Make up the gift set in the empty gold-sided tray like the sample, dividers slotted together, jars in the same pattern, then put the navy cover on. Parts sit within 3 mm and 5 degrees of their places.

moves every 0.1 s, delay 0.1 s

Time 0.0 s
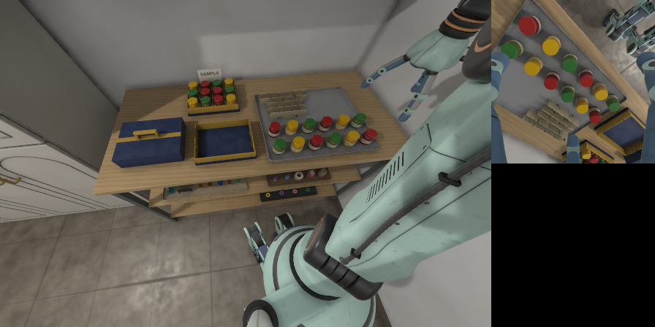C561 R608578346500600501407500463142t500418647i571541647m429541647e555508278

hold
B502500494
B508501480
B515502462
B521502448
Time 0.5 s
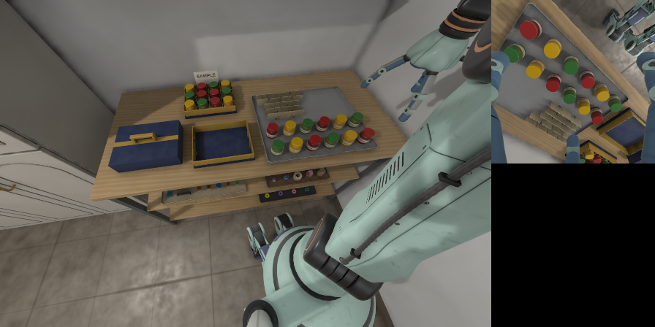C561 R608578346500600501407500463142t500418647i571541647m429541647e555508278

B524502440
B522501443
B518501452
B513501467
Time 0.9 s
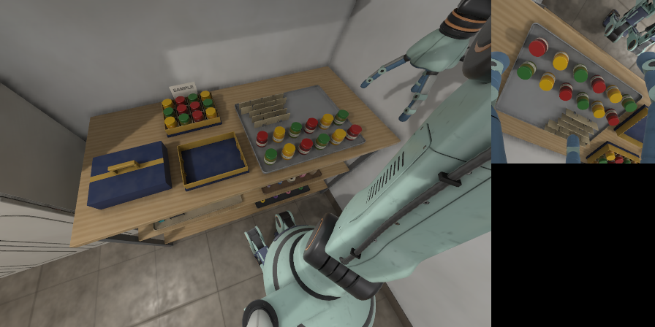C561 R608578346500600501407500463142t500418647i571541647m429541647e555508277

B506501485
hold
hold
hold
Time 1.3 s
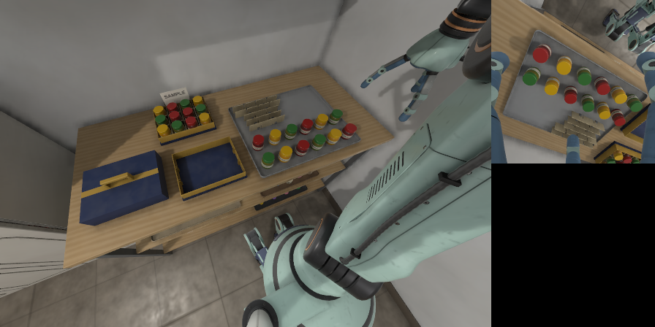C561 R608578346500600501407500463142t500418647i571541647m429541647e555508278

hold
hold
hold
R489505507500505500500t500505500i495497500m505497500
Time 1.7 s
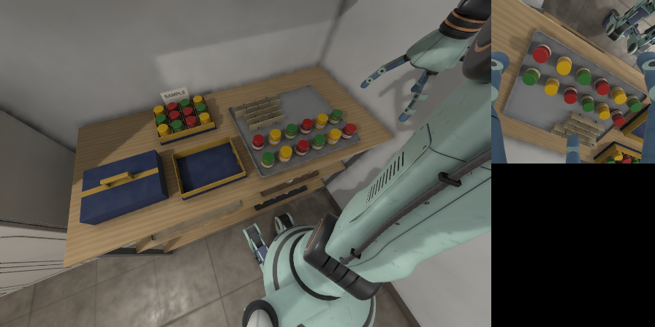C561 R608578346500600501407500463142t500418647i571541647m429541647e555508278

R477510516500511500500t500512500i490494500m510494500
R470514521500515500500i490494500m510494500
R466516523500517500500t500510499i491495499m509495499
R464517525500519500500t500506500i491495500m509495500
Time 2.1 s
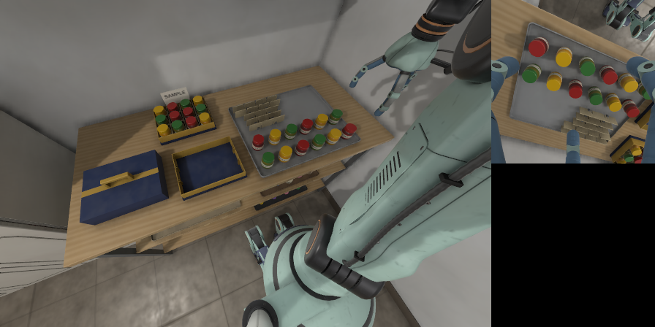C561 R598583353500600501402500479124t500429647i561535647m439535647e554508279

R464516525500519500500t500505500i490495500m510495500
R464516525500518500500t500505500i490494500m510494500
R463517525501518501500t500507500i490494500m510494500
R464517525501518501500t500508500i490494500m510494500
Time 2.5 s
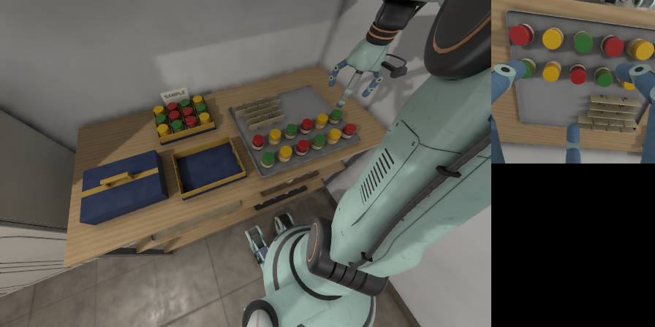C561 R582590364501600500400501507102t500437647i549529647m451529647e553510284

R465516525500518500500t500508500i490494500m510494500
R465516525500518500500t500508500i490494500m510494500
R464516525501518500500t500508500i491495500m509495500
R464516525501518501500t500509500i496497500m505497500
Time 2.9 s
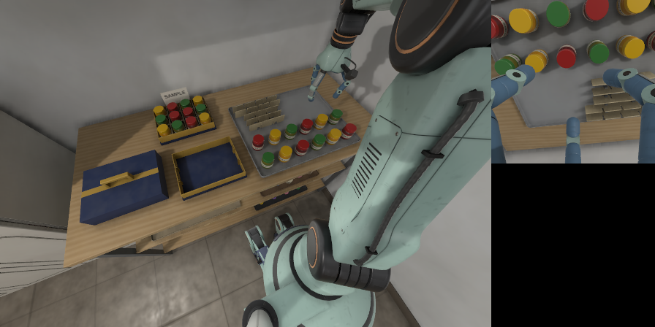C561 R567597375501600500406501534078t500447647i538522647m462522647e551514292

R464516525501518501500t500511500i496498500m504498500
R465517525500518500500t500511500
R464517525500519500500t500506499i489494498m510494498
R464518525501519501500t500504500i499499500m501500500
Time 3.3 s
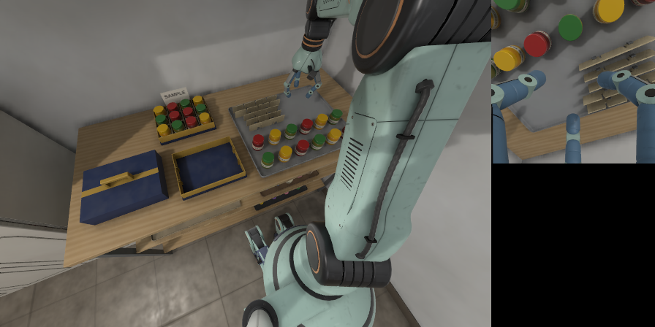C561 R551604387501600499418501558063t500459647i533519647m467519647e548519302

R464518525501518501500t500502500
R465519524501518500500
R464521524500519500500m498501500
R466522524500518500500i501501500
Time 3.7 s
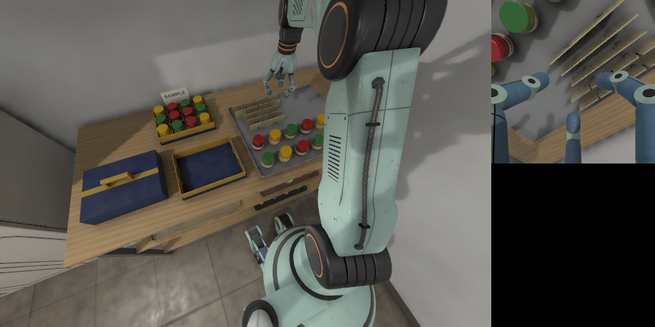C561 R536612398501600500438501578059t500462647i532518647m468519647e543528312

R468524523501517501500
R471527520501515501500
R475529517501513500500
R482529512501507500500
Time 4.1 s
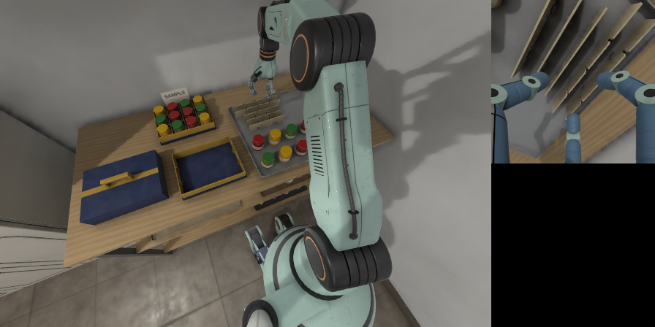C561 R523623407500600499458501591060t500462647i533519647m467519647e537540323

R490525507
R496515503
hold
hold
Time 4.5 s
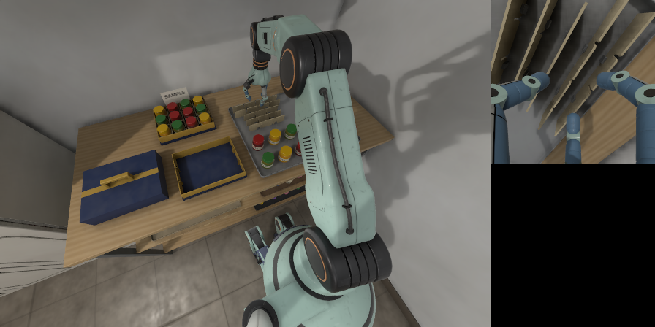C561 R519632410500600500462500592060t500462647i533519647m467519647e534547327

hold
hold
R502503501500502500500t500505500i495497500m504497500
R503506503
R502508503500502500500t500505500m504497500
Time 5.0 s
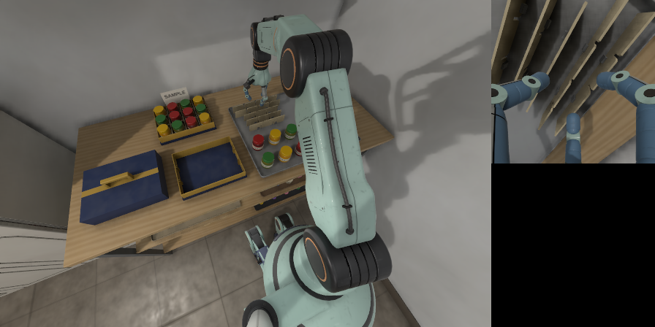C561 R519632410500600500463500593058t500463647i532519647m468519647e534547328

R501509501t500505500i495497500m504498500
R500509499t500505500i495497500m504498500
R500509499t500505500i495497500m504498500
R500509500t500505500i495497500m504498500
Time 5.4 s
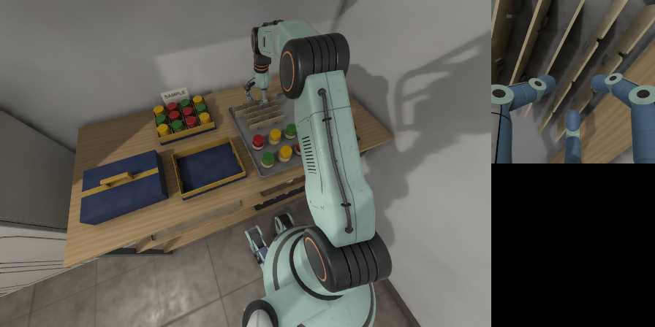C561 R520636411500600500465500594045t500470647i526515647m473515647e534549329

R500509501t500505500i495497500m504498500
R500508500t500505500i495497500m504498500
R500507500t500505500i495497500m504498500
R500507500t500505500i495497500m504498500
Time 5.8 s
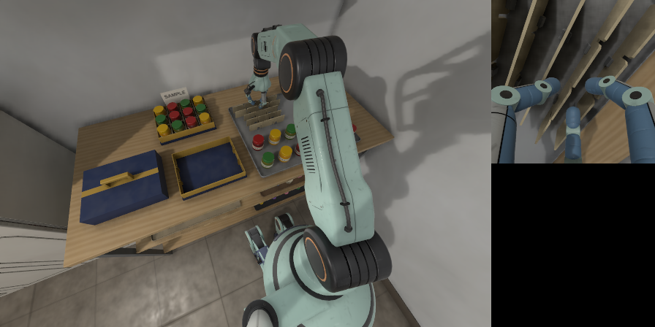C561 R520640411500600500465500594033t500476646i520512647m477513647e534550329

R500506500t500505500i495497500m504497500
R500505500t500505500i495497500m504497500
R500504500t500505500i495497500m504497500
Rt500505500i495497500m505498500
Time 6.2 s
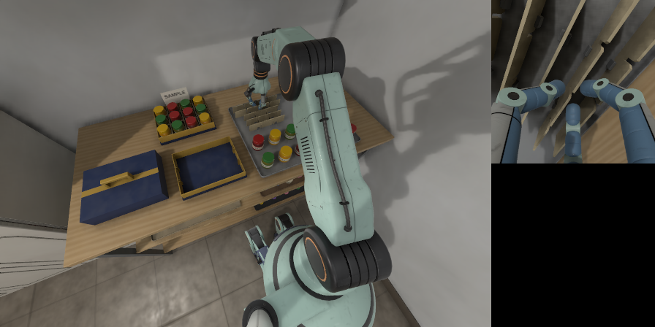C561 R520642411500600500465500594021t500482647i515508647m482510647e534551330

Rt500505500i495497500m505498500
Rt500505500i495497499m505498500
Rt500505500i495497499m505497500
Rt500503500m505497500
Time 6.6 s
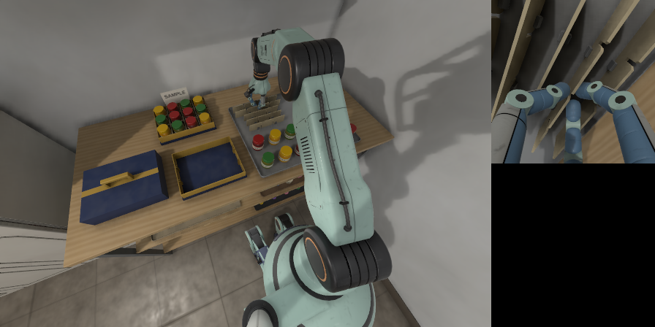C561 R520643411500600500465500594009t500488647i509505647m487508647e534552330

Rt500499500i500499500m505497500
Rm505497499
Rm505496499
Rt500505498i495497497m504497497
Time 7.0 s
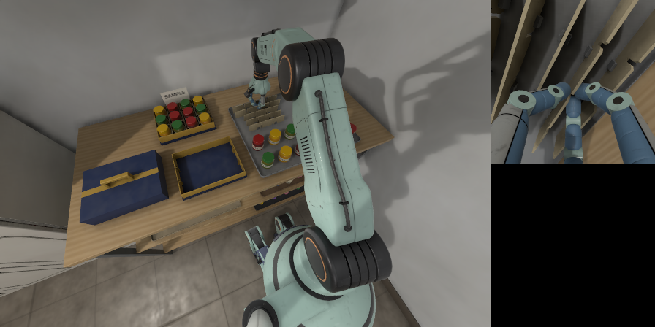C561 R520643411500600500465500594005t500488647i508505647m492505647e534552330

R500498500t500510496i489494494m509495494
R500486500t500514493i483491490m514492490
R499472499t500514493i484490489m515491489
R497460497i484490489
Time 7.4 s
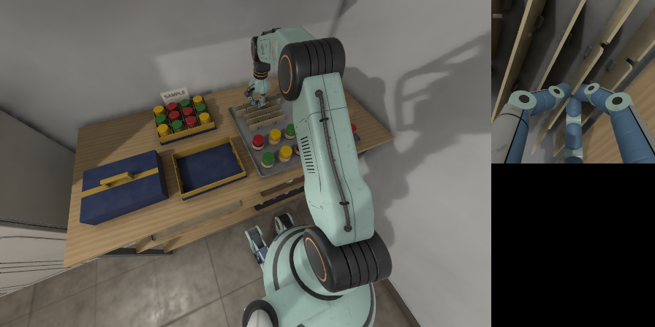C561 R520640411500600500465500593001t500490647i506504646m494504646e534551329

R493457492
R484467479499500500500m514491490
R475481467
R469491460
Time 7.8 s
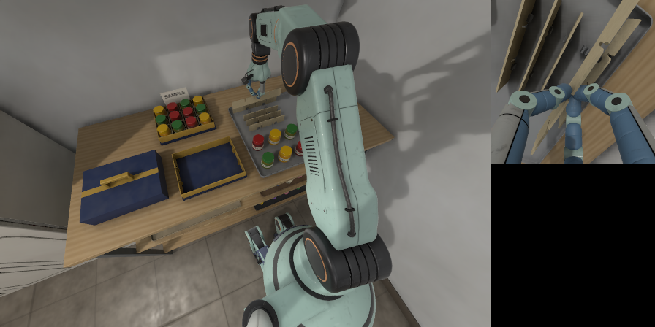C561 R517625408500600500464500593000t500490646i506504646m494504646e533542324

R469497459499500500500
R468500459
R469500460498500499500
R469500459
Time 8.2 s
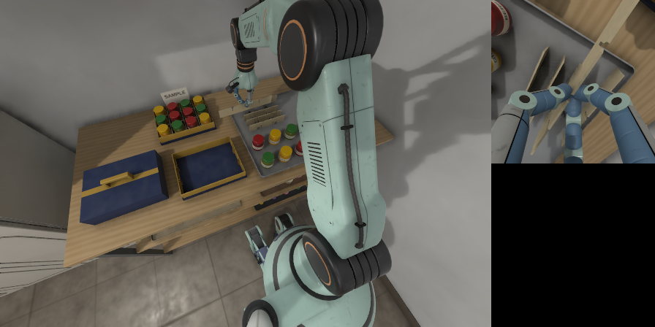C561 R502622389500600499464501593000t500490646i506504646m494504646e529531312

R468500459
R468499458
R468499459
R468500460498500500500
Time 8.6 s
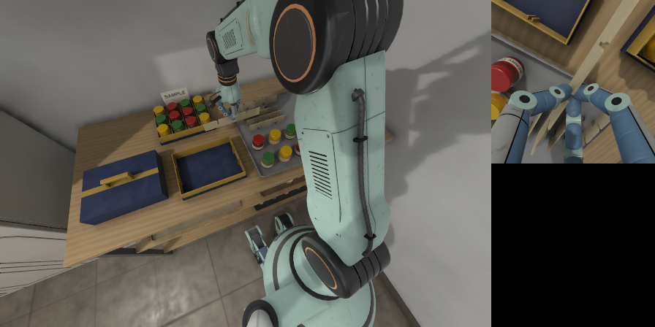C561 R490622373501600498465502593000t500490646i506504646m494504646e525524302

R468500459
R468500459
R469500459
R471503462499500500500
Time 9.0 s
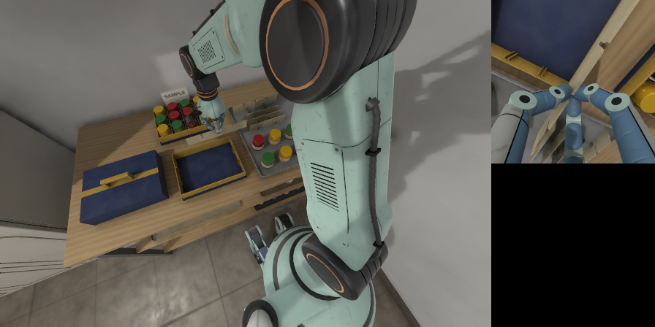C561 R474622353501600497465503593000t500490646i506504646m494504646e522521295

R474508466
R482515477
R490519487
R496514495499499500500
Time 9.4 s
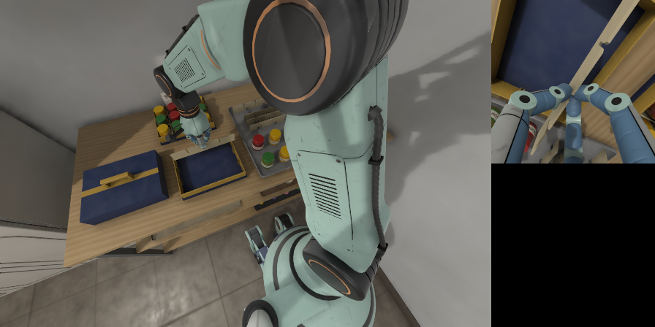C561 R463626339502600497465504593000t500490646i506504646m494504646e518520291

R499505499
hold
hold
R500505500498501503500
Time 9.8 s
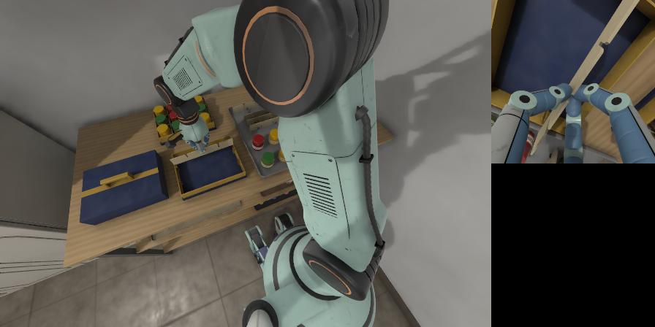C561 R462629338502600496464505593000t500490646i506504646m494504646e516522292

R501509500497501505500
R502508500
R501506500
R501506500500500501500
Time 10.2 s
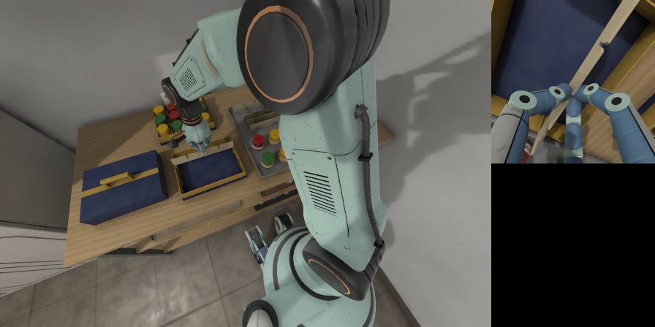C561 R462632338497600493465505593000t500490646i506504646m494504646e517522293

R501508500
R500510500501500499500
R499513499501500498500
R498515499501500498500
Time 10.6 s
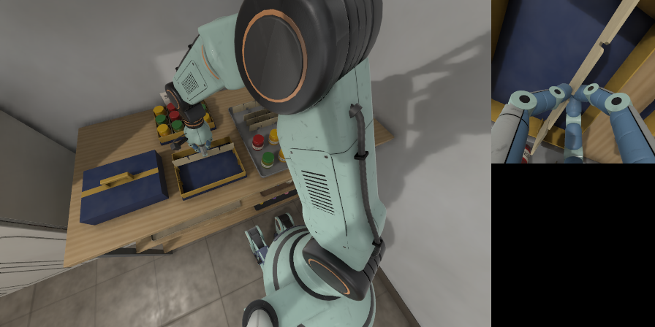C561 R462635338497600494465505593000t500490646i506504646m494504646e516523294

R499517500
R500514500
R501510500
R500505500
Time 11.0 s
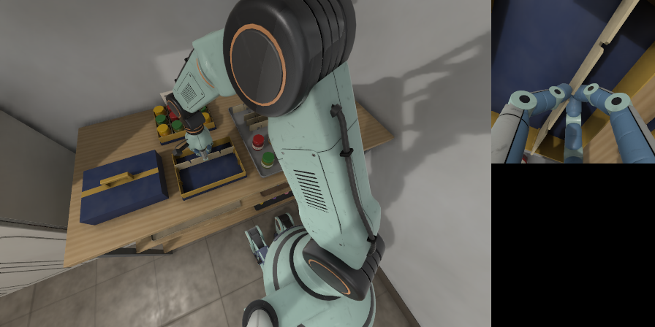C561 R462642338499600494465505593000t500490646i506504646m494504646e513526296

R500502500
hold
hold
Rt500507497i492495495m507495495
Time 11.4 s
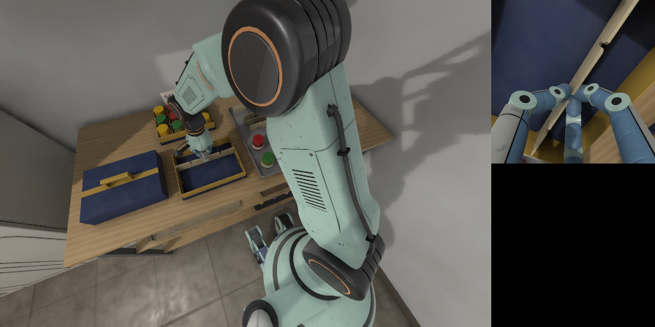C561 R462643338499600495465505593000t500490647i506504646m494504646e513526296

Rt500501500i499500500m501500500
Rt500498500i502501500m498501500
Rt500496500i504502500m497502500
Rt500489500i510505500m491505500
Rt500488499i510505500m489505500
Rt500493500
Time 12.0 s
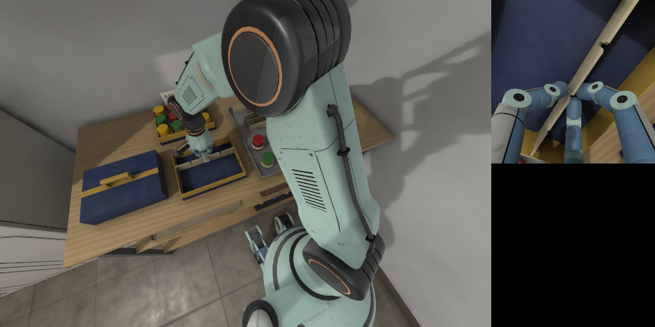C561 R462643338499600495465505593009t500485647i510506646m491506646e513526296

Rt500499500m495502501
Ri502501500
hold
R500495500
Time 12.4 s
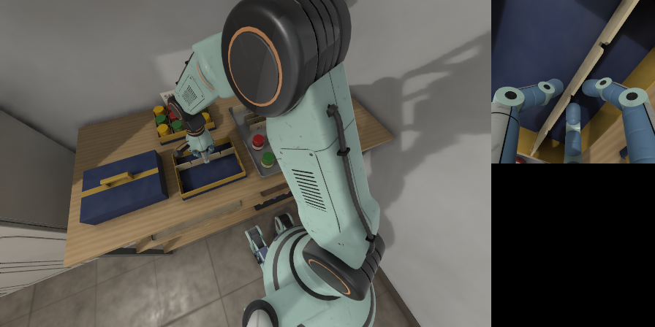C561 R462643338499600495465505593025t500479647i517511646m482511647e513526296

R500485500
R500478500
R500474500
R500479500
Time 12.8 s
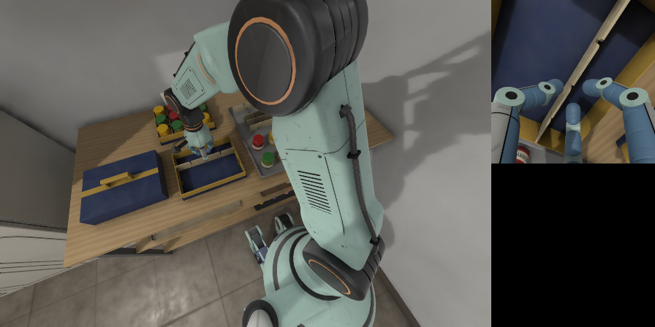C561 R462638338499600495465505593026t500479647i518511646m482511647e515524294

R500489500
hold
hold
hold
R505491508
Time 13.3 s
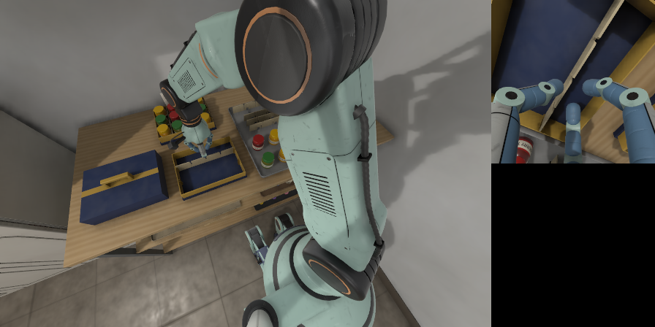C561 R462632338499600495465505593026t500479647i518511646m482511647e516522293

R511483518
R519486529501500500500
R525494539
R529499544
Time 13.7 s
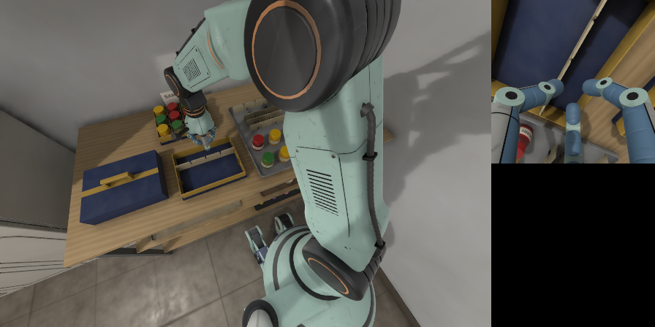C561 R467627345499600495465504593026t500479647i518511646m482511647e519521294

R529500544501500499500
R530500545
R529500545
R529501546502500500500
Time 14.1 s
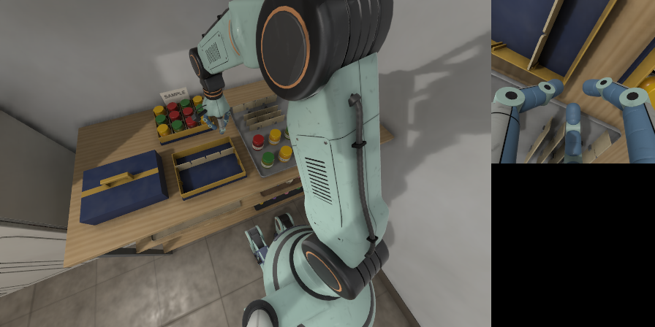C561 R478627361499600496465504593026t500479647i518511646m482511647e522525301

R529501545
R529500544
R529501544
R529501545502500500500
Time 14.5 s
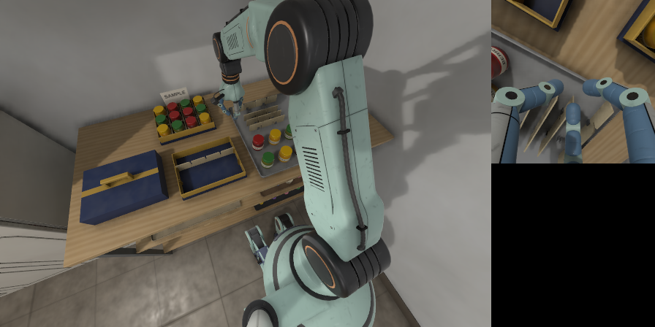C561 R492627383499600497465503593026t500479647i518511646m482511647e525532311

R529501545
R529500544
R529501545501500499500
R527505542502500499500
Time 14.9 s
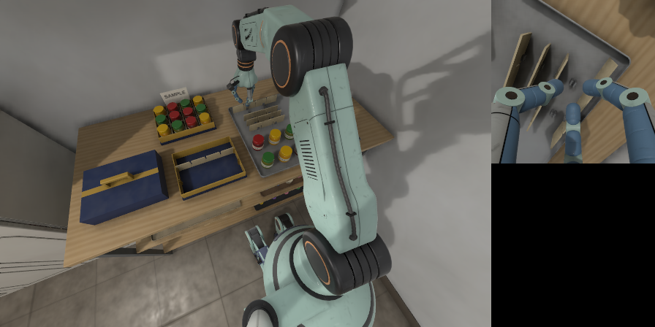C561 R505627402499600498464501593026t500479647i518511646m482511647e529543323

R524510536
R516516524
R508521514
R503514506
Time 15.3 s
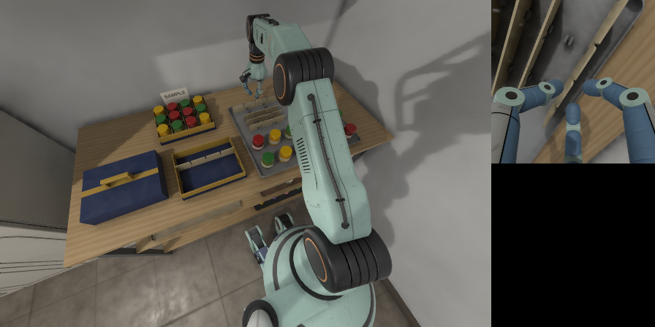C561 R516631417500600499464501593026t500479647i518511646m482511647e533558333

R501505501
hold
hold
R499511500t500505500i496497500m505497500
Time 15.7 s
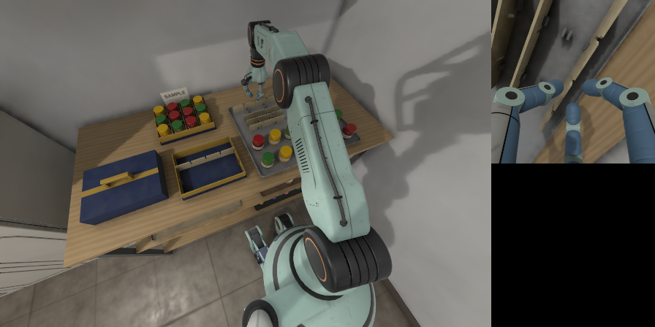C561 R517635419500600500464500593026t500479647i518511646m482511647e533561335

R499521500
R499521500t500505500m505497500
R499513500t500505500i496498500m505497500
R500506499t500505500i496498500m505497500
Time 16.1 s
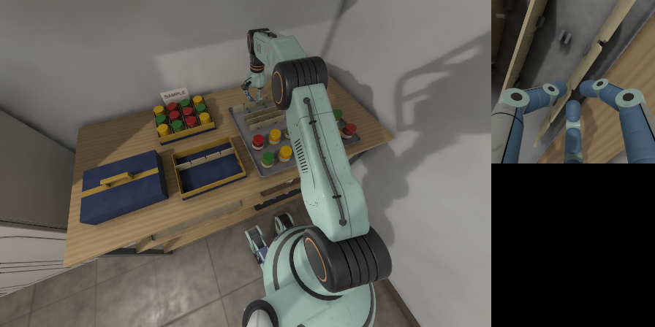C561 R516640419500600500464500593018t500483647i515509646m486508647e533563335

Rt500505500i496498500m505497500
R500500500t500505500i496497500m505497500
Rt500506500i496497500m505497499
Rt500500499i496497500m501499499
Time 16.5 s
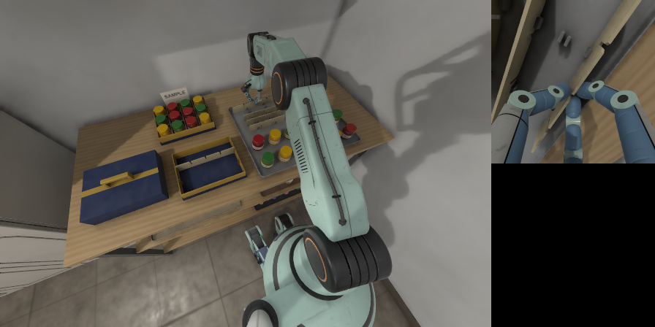C561 R516643419500600500464500593007t500489647i511506647m491506648e533563335

Ri495497500
Ri494496499
R500498500t500508497i495497496m507495496
R500485500t500514494i490494492m513492492
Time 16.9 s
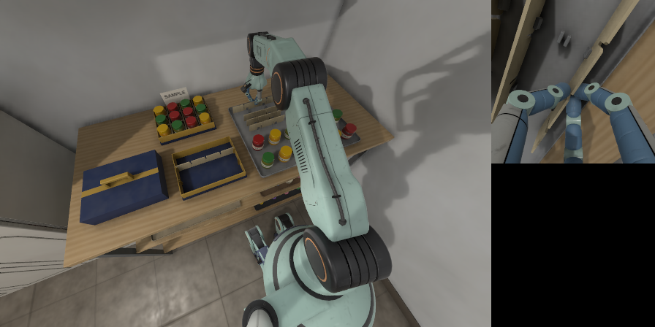C561 R516643419500600500464500593004t500488647i507504648m492505647e533563335

R500471500t500518492i486491489m518489489
R498460496t500515493i485490489
R495457489
R488467475
